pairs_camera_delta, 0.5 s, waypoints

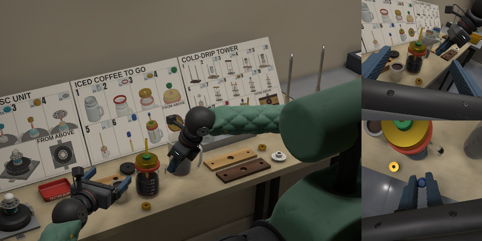R -25 143 1869, -38 68 63, 48 -43 76, 15. L -196 155 1675, 39 -40 83, 92 19 -34, 100. Base. Camera 1979, 1 -87 -50

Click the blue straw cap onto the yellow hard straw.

R: position x=-36 y=-94 z=-37 rotation rx=-0.1 ry=+0.2 rz=-0.2 grip=-15 | L: position x=+0 y=+0 z=+0 rotation rx=-0.1 ry=-0.2 rz=+0.1 | base forward=+0 left=+0 turn_left=+0.0
